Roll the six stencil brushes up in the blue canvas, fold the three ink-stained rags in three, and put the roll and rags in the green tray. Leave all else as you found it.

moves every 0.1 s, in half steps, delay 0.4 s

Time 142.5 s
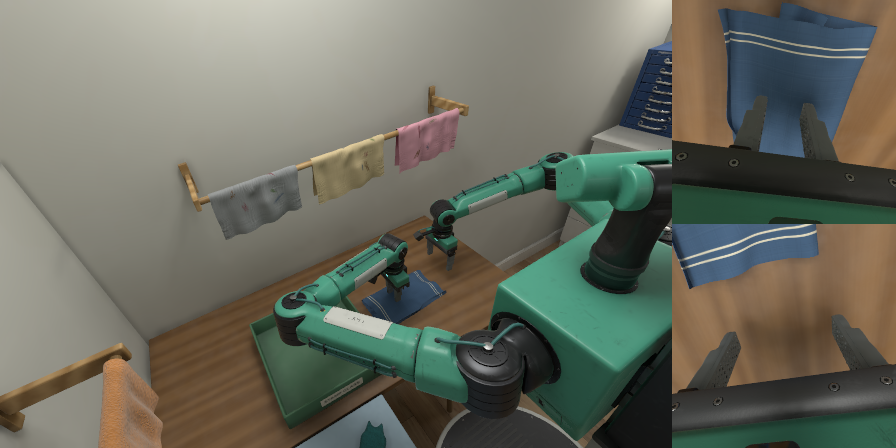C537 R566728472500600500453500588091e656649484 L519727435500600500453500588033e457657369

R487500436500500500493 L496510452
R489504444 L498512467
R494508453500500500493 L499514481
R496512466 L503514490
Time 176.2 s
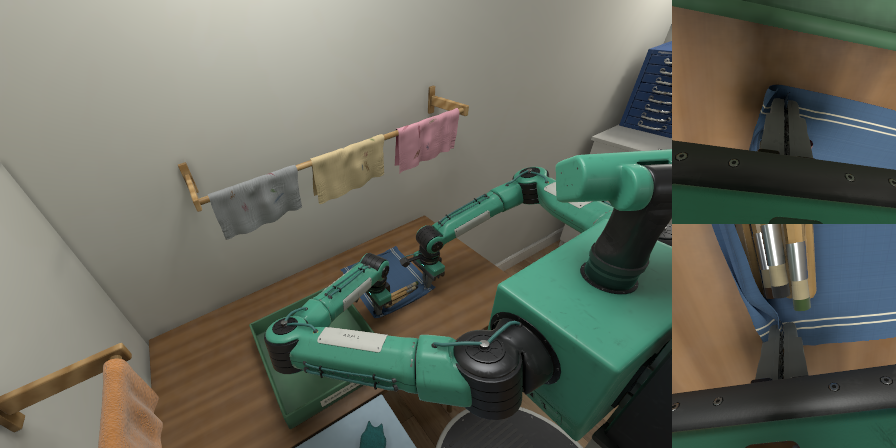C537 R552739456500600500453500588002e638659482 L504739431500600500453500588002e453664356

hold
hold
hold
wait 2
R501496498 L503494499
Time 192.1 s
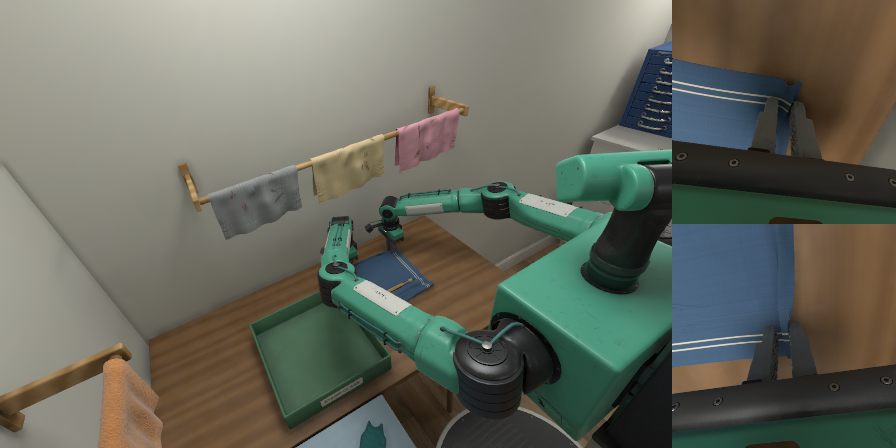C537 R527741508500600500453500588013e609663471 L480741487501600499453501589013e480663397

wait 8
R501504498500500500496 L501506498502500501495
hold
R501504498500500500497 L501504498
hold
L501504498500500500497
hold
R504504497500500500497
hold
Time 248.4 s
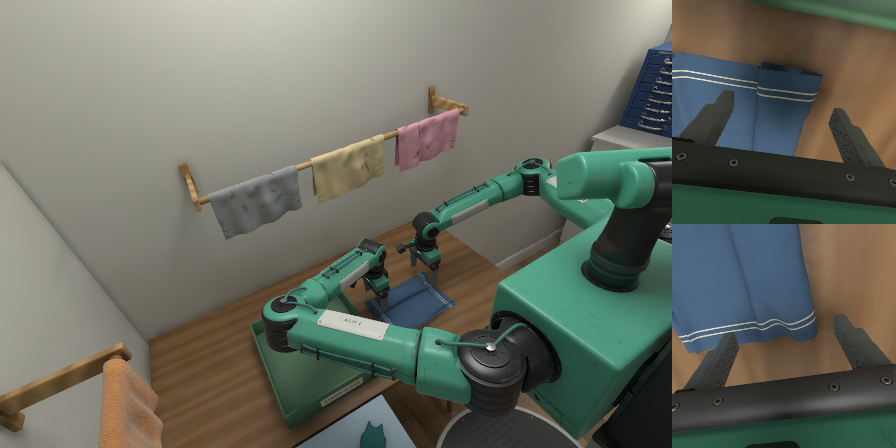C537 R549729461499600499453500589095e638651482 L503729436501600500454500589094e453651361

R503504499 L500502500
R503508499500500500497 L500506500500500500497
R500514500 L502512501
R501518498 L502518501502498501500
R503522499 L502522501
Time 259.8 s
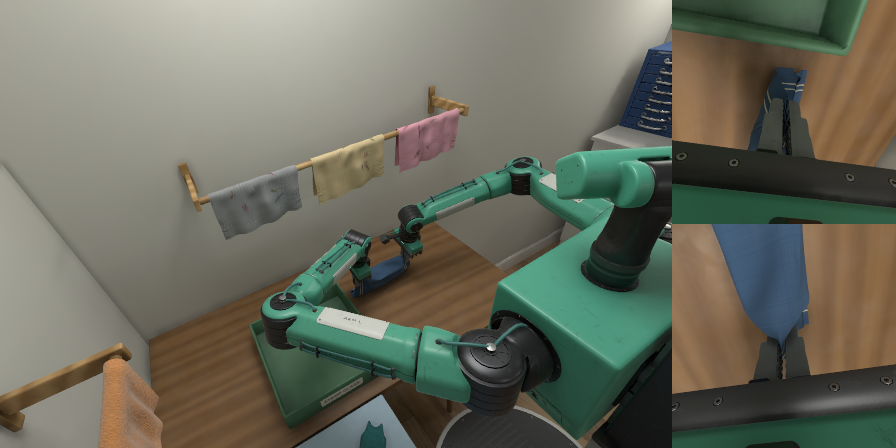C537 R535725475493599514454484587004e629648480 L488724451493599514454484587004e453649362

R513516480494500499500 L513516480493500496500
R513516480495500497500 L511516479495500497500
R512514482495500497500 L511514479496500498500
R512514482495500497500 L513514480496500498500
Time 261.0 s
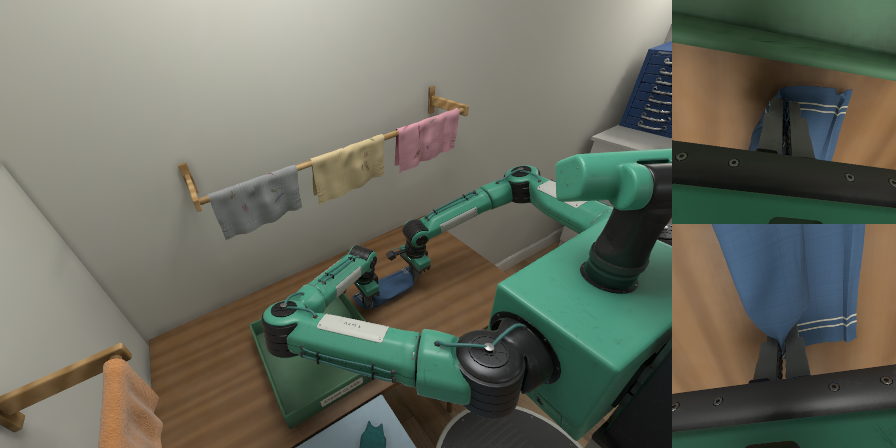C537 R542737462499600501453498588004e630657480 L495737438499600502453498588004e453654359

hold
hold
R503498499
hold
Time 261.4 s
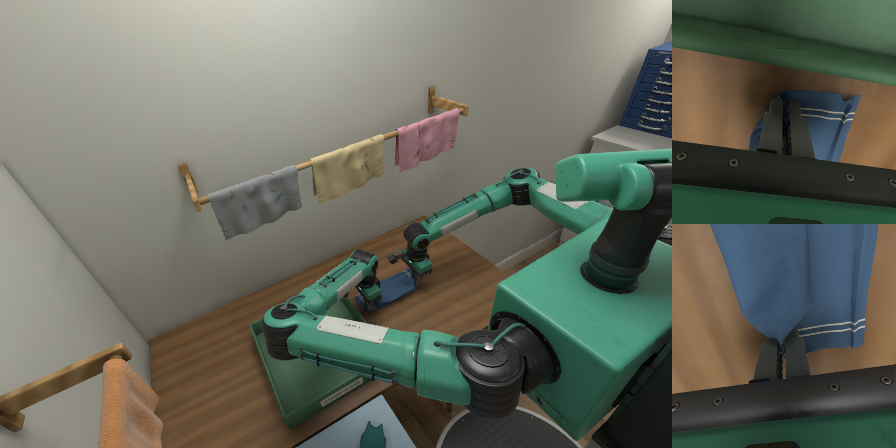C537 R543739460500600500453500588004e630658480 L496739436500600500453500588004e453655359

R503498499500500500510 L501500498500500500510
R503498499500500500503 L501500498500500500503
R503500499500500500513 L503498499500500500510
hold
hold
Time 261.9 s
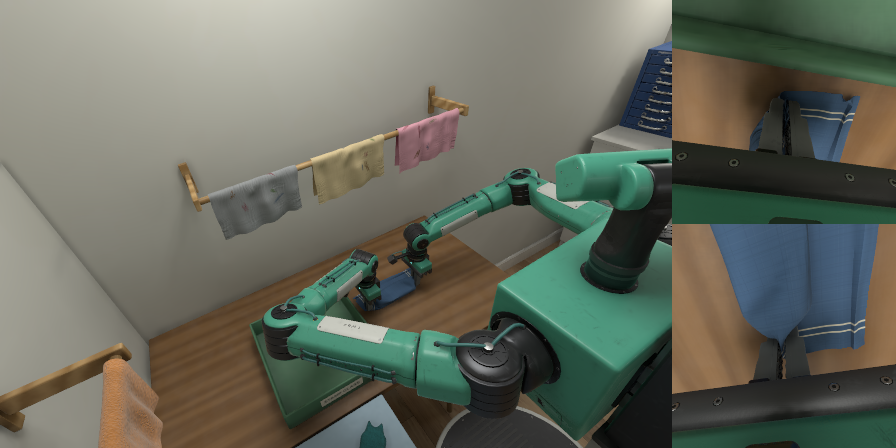C537 R543739460500600500453500588004e630658480 L496739436500600500453500588004e453655359

hold
hold
hold
hold
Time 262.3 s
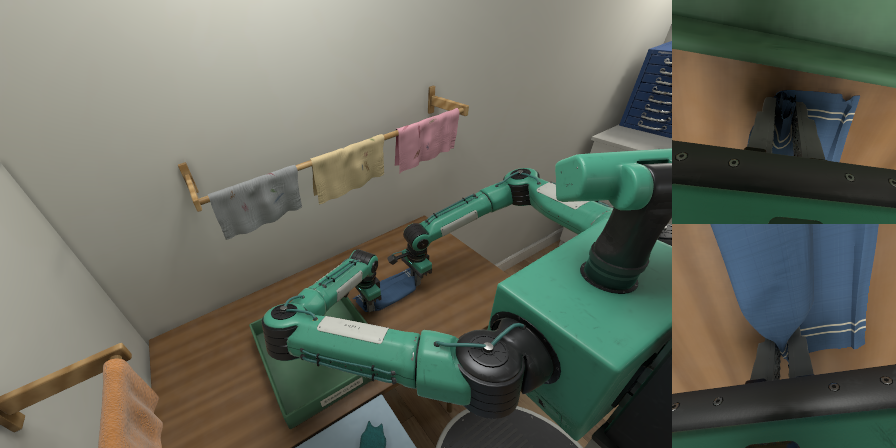C537 R543739460500600500453500588017e630658480 L496739436500600500453500588018e453655359

hold
hold
hold
hold
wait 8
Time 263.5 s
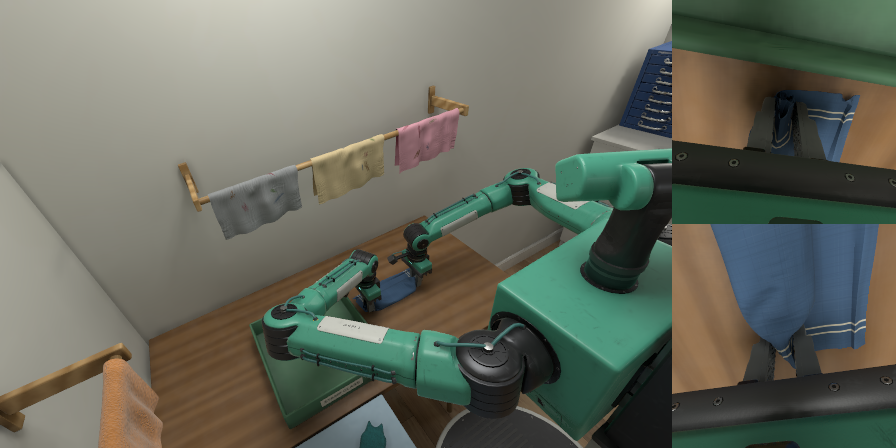C537 R543739460500600500453500588017e630658480 L496739436500600500453500588018e453655359

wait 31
R501498498500500500514 L501498498499500502515
hold
L503498499500500500500
R503498499
Re500494500
hold
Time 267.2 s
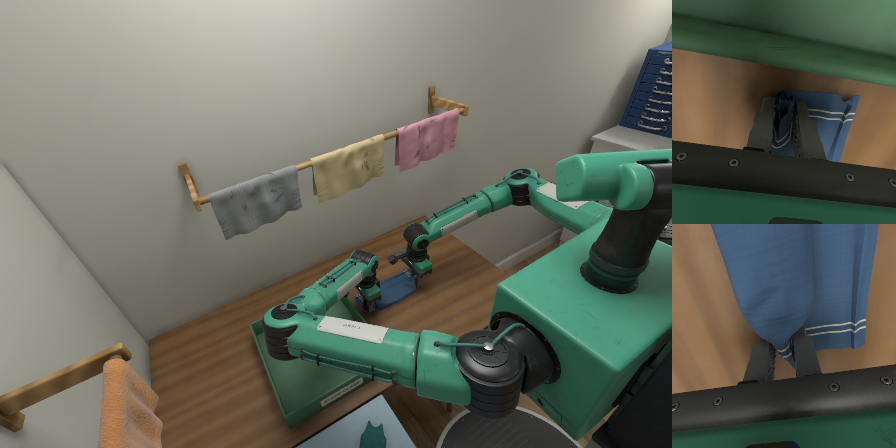C537 R543739460501600500453500588023e630658480 L496739436500600500453500588027e453655359

hold
hold
hold
hold
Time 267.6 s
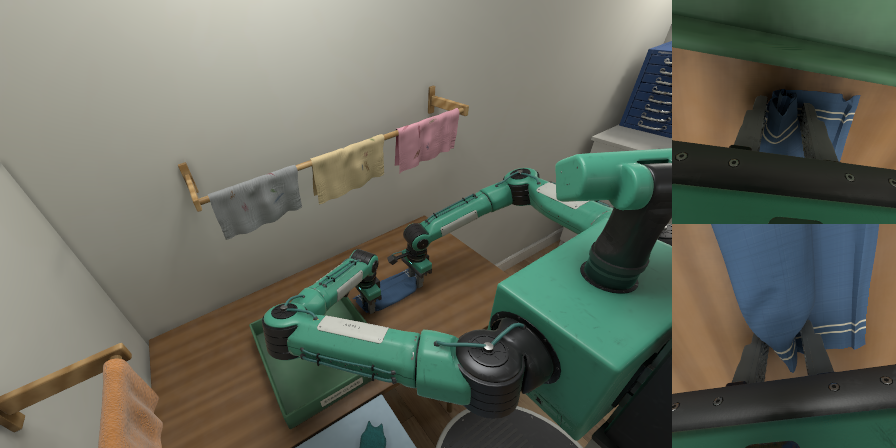C537 R543739460501600500453500588031e630657480 L496739436500600500453500588033e453655359

hold
hold
hold
hold
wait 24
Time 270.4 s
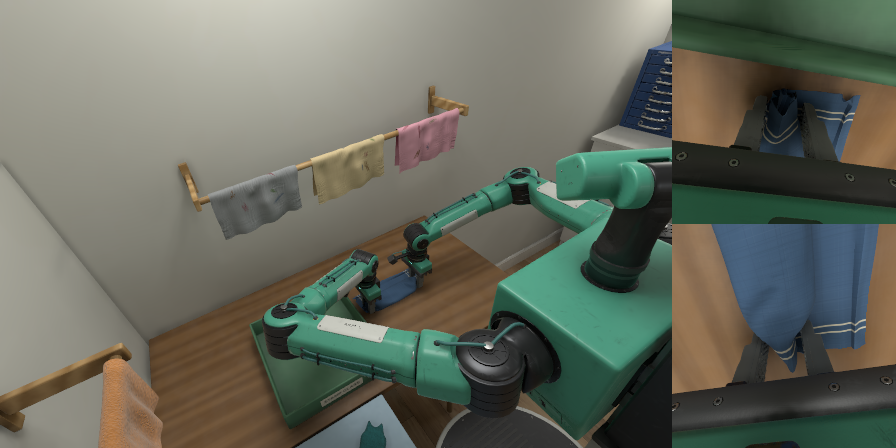C537 R543739460500600500453500588031e630657480 L496739436500600500453500588033e453655359

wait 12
R503498499500500500514 L501498498500500500515
hold
hold
hold
R501498498500500500511 L503496499500500500510
R501494498 L503492499
R503488499502500501503 L502486501
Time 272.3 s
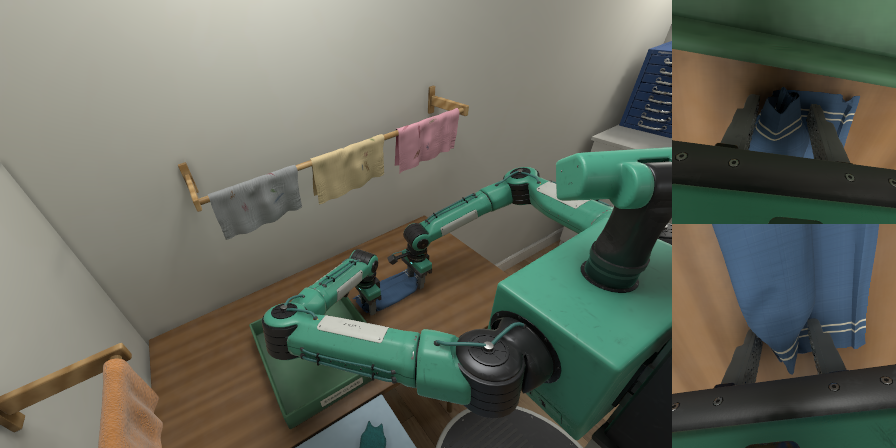C537 R543739460501600500453501588045e630657480 L496739436500600500453500588048e453655359

R503478499 L501474498
R503470499 L501462498
R504462497 L503456499
R504458497 L503456499
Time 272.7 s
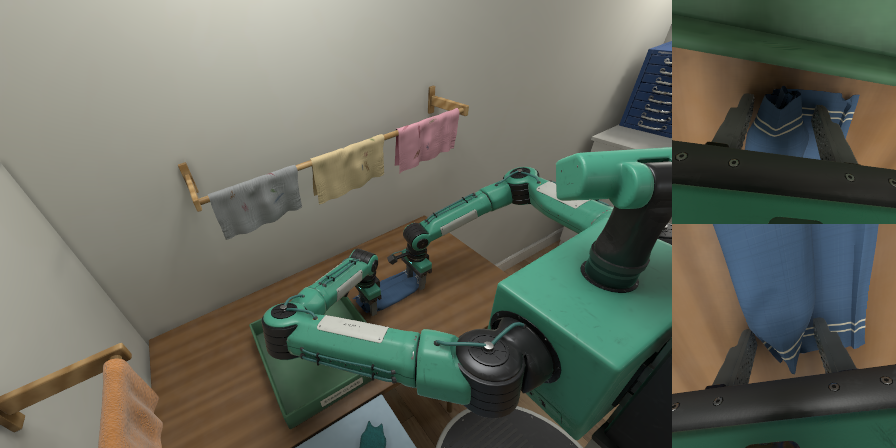C537 R543739460501600500453500588060e630657480 L496738436500600500453500588058e453655359

R503456499 L502456496e498474499
R501456498498500499496 L503454490500500500496e497474494
R497462494 L504454477
R492470489500500500492 L504458463500500500492
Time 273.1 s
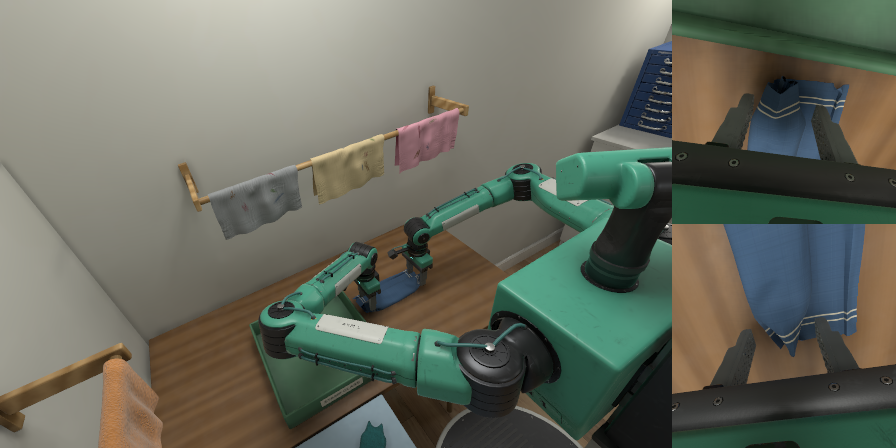C537 R543730460500600501453500588059e631653481 L496729436500600500453500588058e452651358

R483482481 L505460448
R477490476500500500492 L504462434499500502492
R472496471e465496490 L501470428
R471498470499500502492 L500478425500500500494e486490433
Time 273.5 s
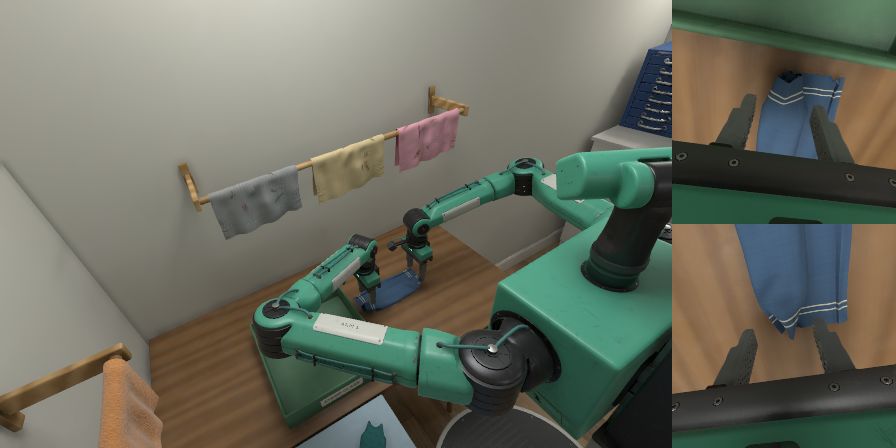C537 R542723459501600500453501589048e631649481 L497720433500600500453500588046e451647355

R470498472 L496484423
R471500473500500500492 L492490423498500499495
R473504474 L491494420
R474506477502500501492 L490492422500500500495
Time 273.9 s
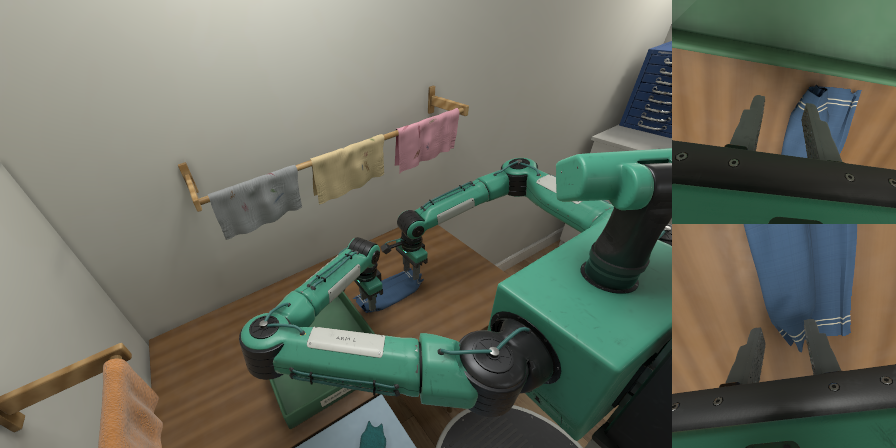C537 R536722454501600500453501589032e625648479 L497713418500600500453500588031e448644343

R477508479 L493492425
R479510480 L493494433
R480510482 L496496450497500501500
R482510483 L498496467
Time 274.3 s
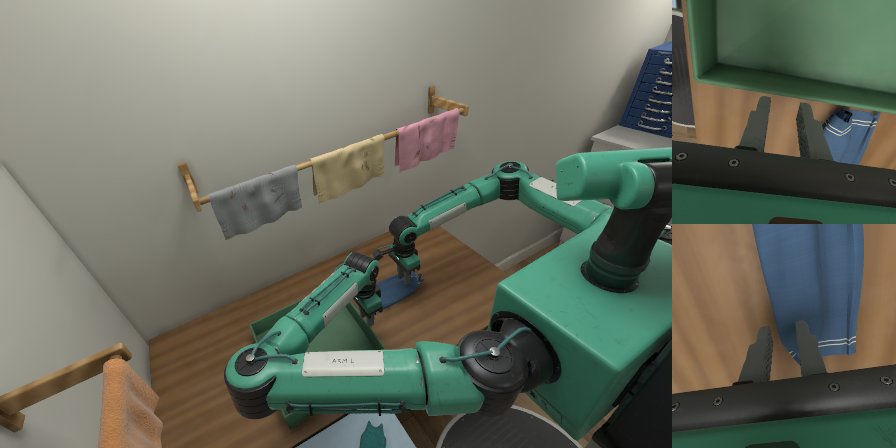C537 R530722448501600500453501588016e618649476 L495711401500600500453500588021e446643326

R486506488 L500498484
R493504492
R497500496
hold
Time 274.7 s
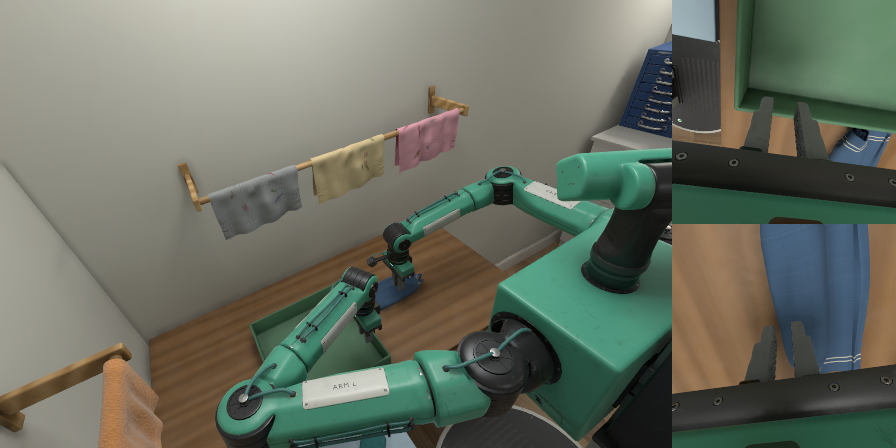C537 R524725444500600500453500588016e612651474 L493710388500600500453500588022e447644309

hold
hold
hold
R503500499
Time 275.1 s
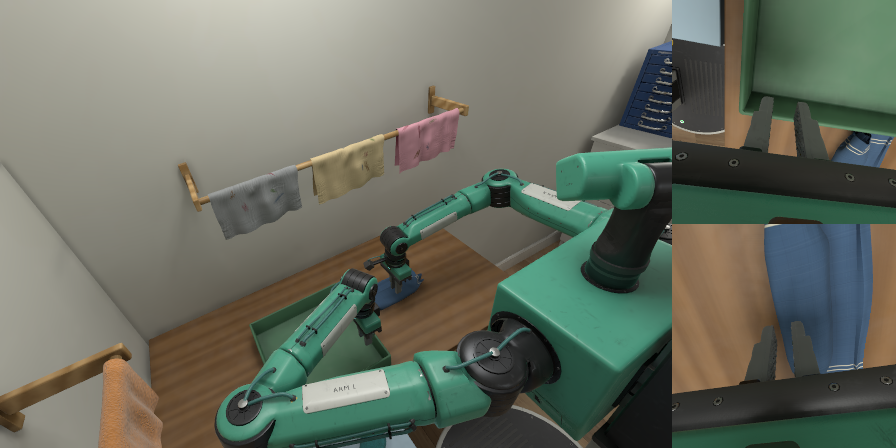C537 R522726443500600500453500588016e609652472 L493710387500600500453501588022e447644307

R503504499
R504506497
R504508497
R504508497
R504508497
R504510497
R503508499
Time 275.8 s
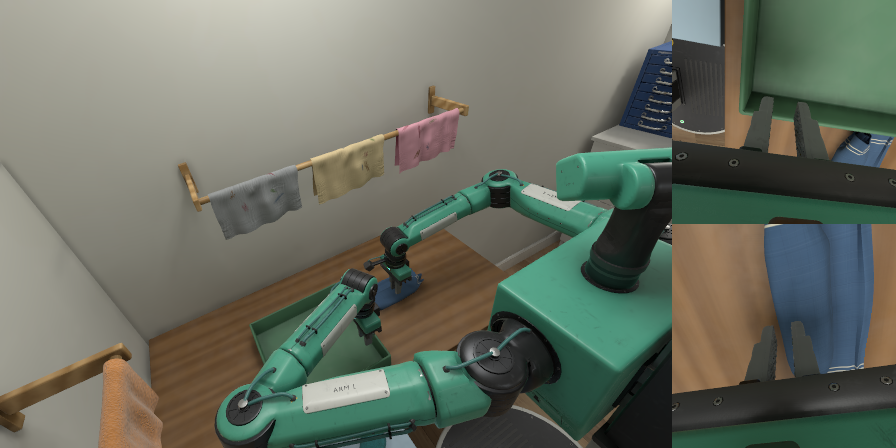C537 R522727442500600500453500588016e609653472 L493710387500600500453501588022e447644307

R503506499
R503506499
R503506499
R503506499
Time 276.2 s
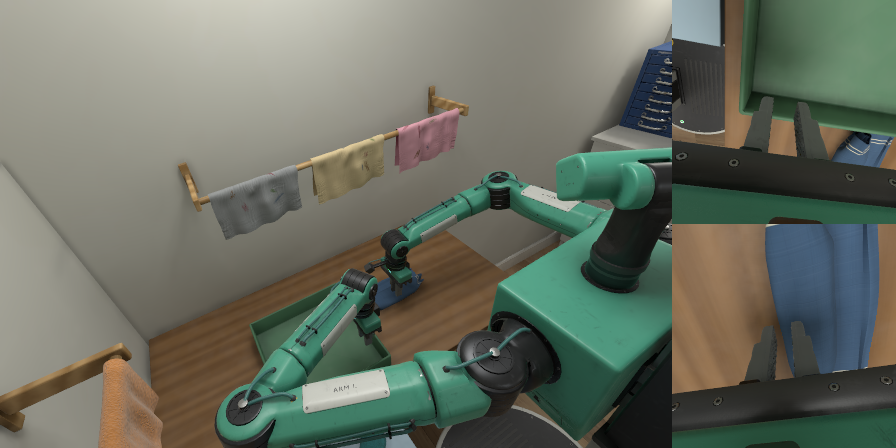C537 R523729442500600500453500588016e609654472 L493710387500600500453501588022e447644307

R503504499
R503504499
R503504499
R503504499
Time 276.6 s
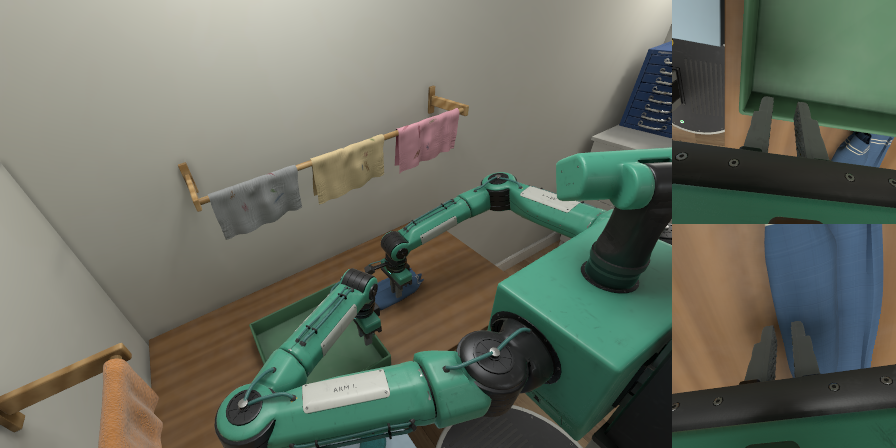C537 R523731442500600500453500588016e609655472 L493710387500600500453501588022e447644307

R501504498
R501506498
R503506499
R503504499
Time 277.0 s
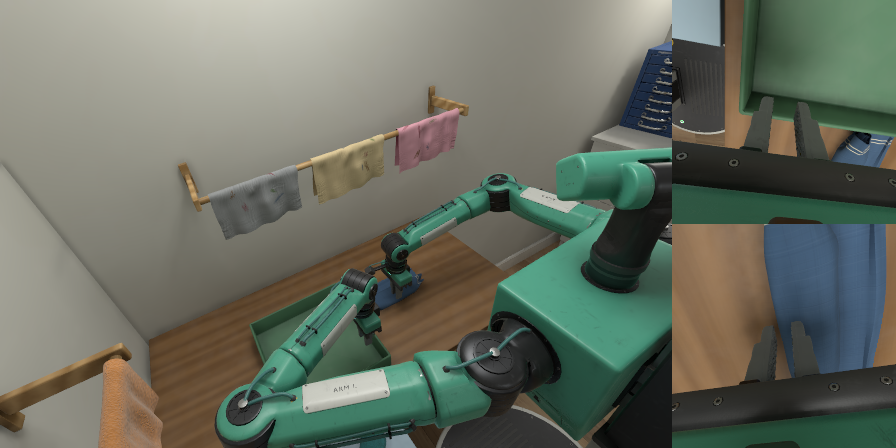C537 R523732442500600500453500588016e609656472 L493710387500600500453501588022e447644307

R503504499
R503504499
R502504501
R502502501
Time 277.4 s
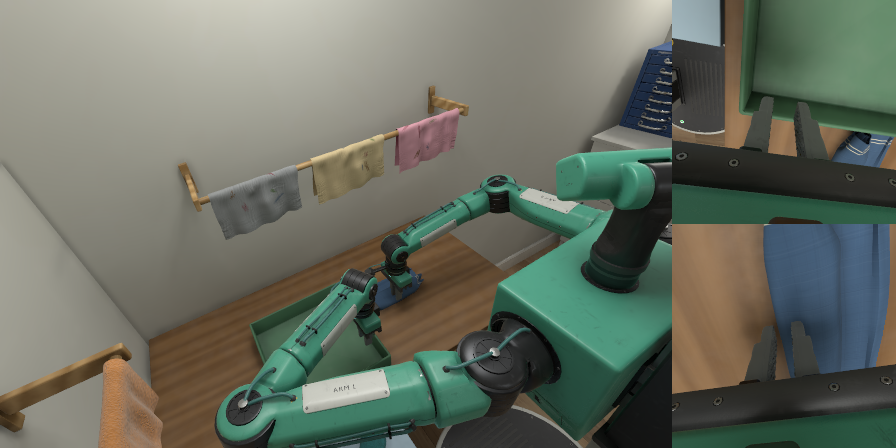C537 R523734442500600500453500588016e608657471 L493710387500600500453501588022e447644307

R503500499
hold
hold
hold
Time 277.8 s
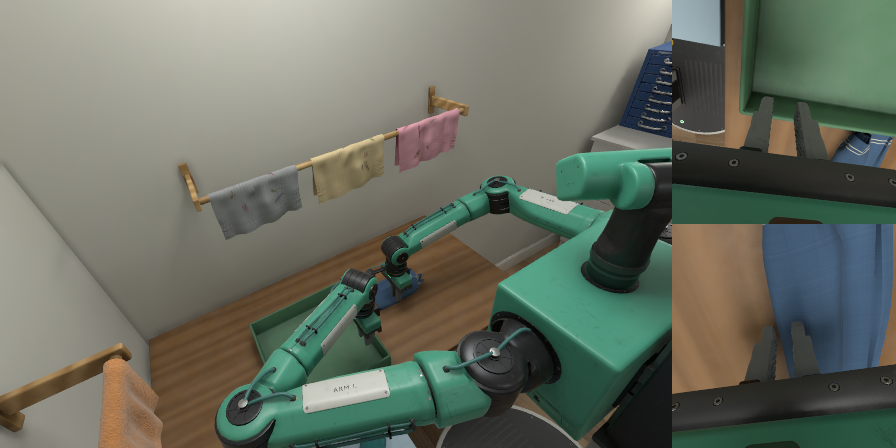C537 R523735442500600500453500588016e608658471 L493710387500600500453501588022e447644307

R502500501
R501500503
R500500504
R499500506
R499500506
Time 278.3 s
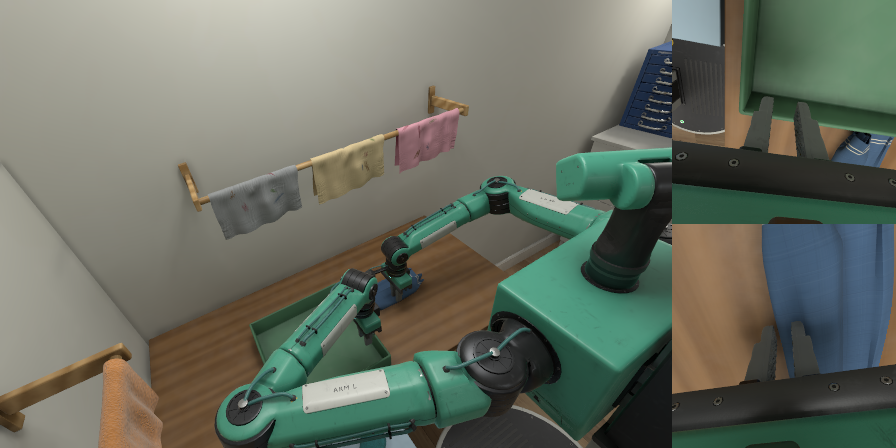C537 R523735442500600500453500588016e608658471 L493710387500600500453501588022e447644307

R497498505
R496498507
R497500510
R500500509
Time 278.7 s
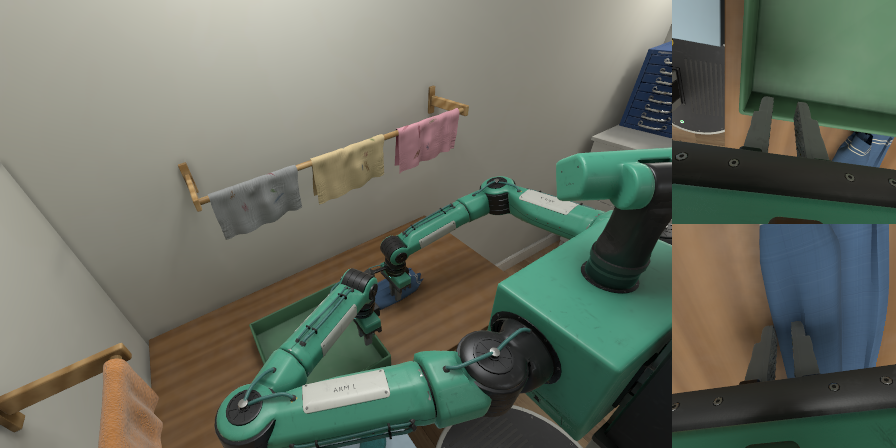C537 R522736443500600500453500588015e608658471 L493710387500600500453501588022e447644307

R499500506
R498500508
R498500508
R498498508
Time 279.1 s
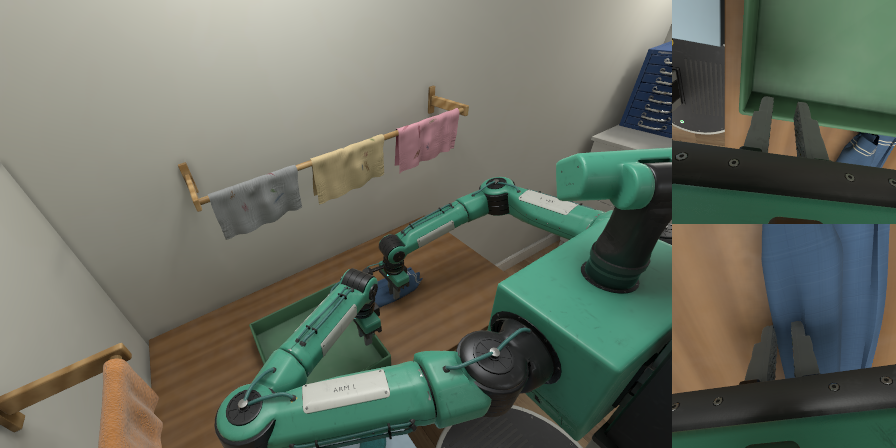C537 R521736445500600500453500588015e608658471 L493710387500600500453501588022e447644307

R498500508
R498500508
R498500508
R498500508
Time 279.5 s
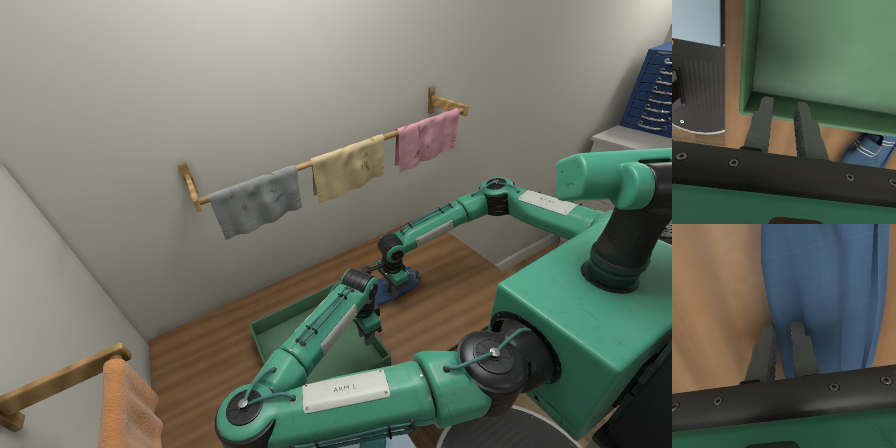C537 R520736447500600500453500588015e608659471 L493710387500600500453501588022e447644307

R498500508
R498500508
R498500508
R498500508
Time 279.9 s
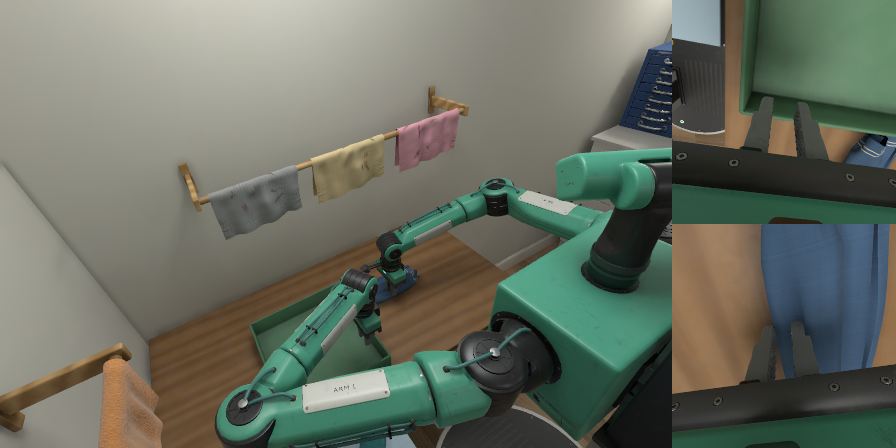C537 R519736449500600500453500588015e607659470 L493710387500600500453501588022e447644307

R498500508
R498500508
R498498508
R498498508
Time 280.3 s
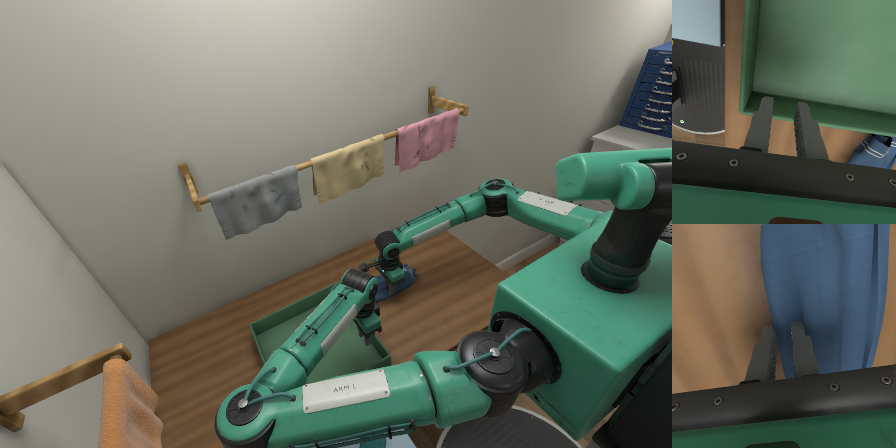C537 R518736451500600500453500588015e607659470 L493710387500600500453501588022e447644307

R497500510
R498500508
R498500508
R498500508
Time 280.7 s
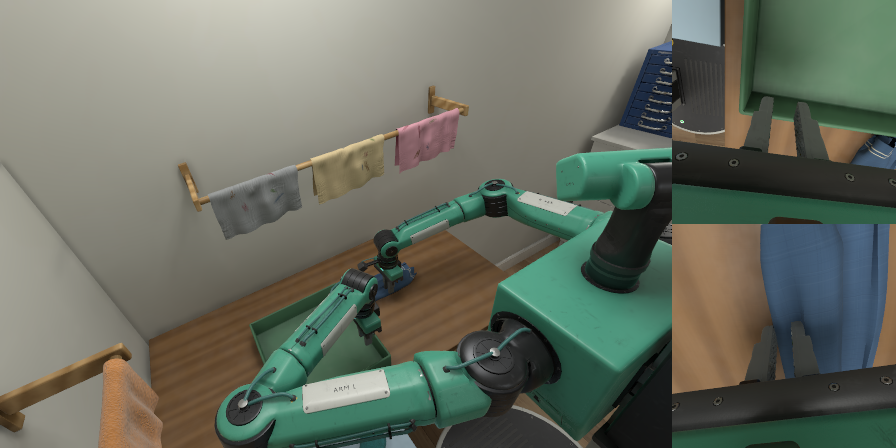C537 R517736452500600500453500588015e606659470 L493710387500600500453501588022e447644307

R496498507
R496498507
R498500508
R498500508
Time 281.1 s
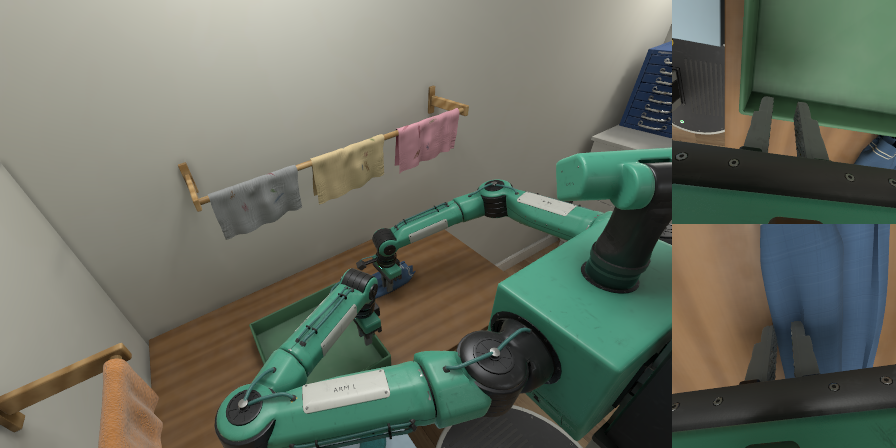C537 R516737455500600500453500588015e606660470 L493710387500600500453501588022e447644307

R498498508
R498498508
R498500508
R498500508
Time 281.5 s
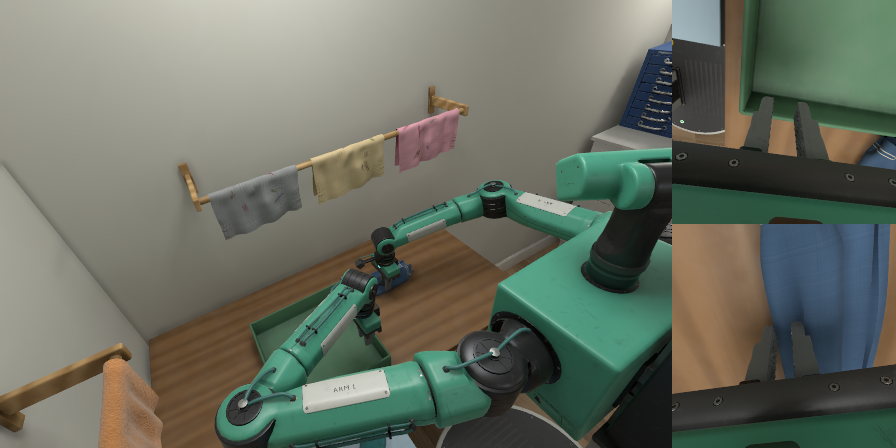C537 R515737457500600500453500588015e605660469 L493710387500600500453501588022e447644307

R498498508
R498498508
R498500508
R498500508
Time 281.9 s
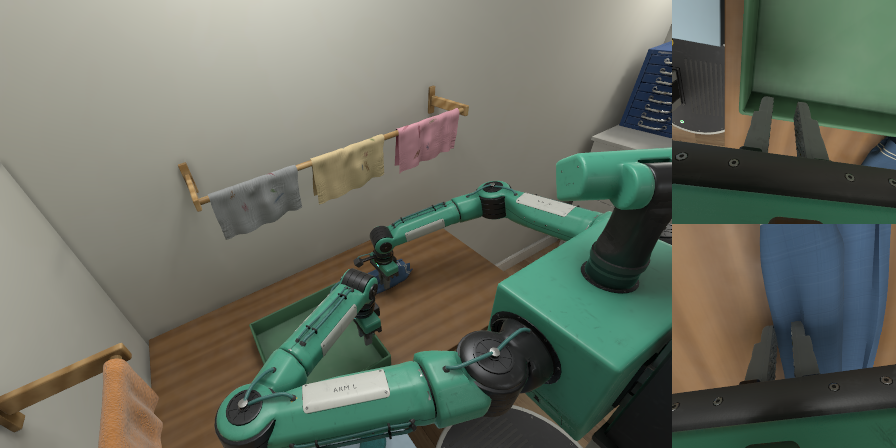C537 R514737458500600500453500588015e605660469 L493710387500600500453501588022e447644307

R498500508
R498500508
R498498508
R498500508
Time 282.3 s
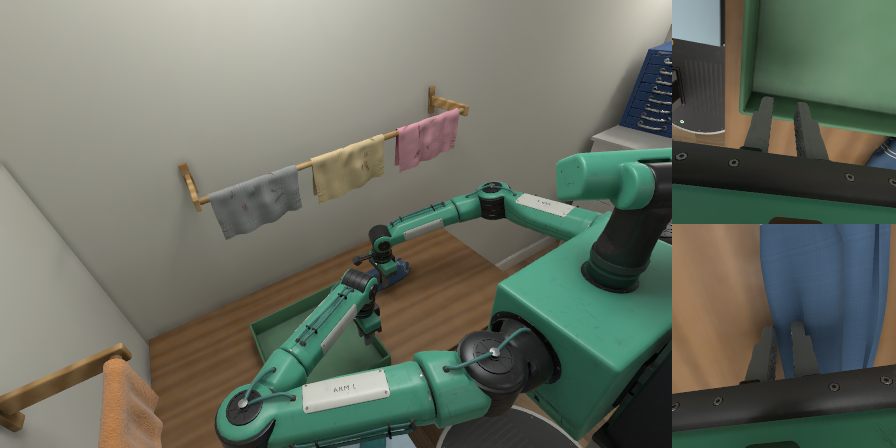C537 R513737460500600500453500588015e604660468 L493710387500600500453501588022e447644307

R498500508
hold
R501500503
hold
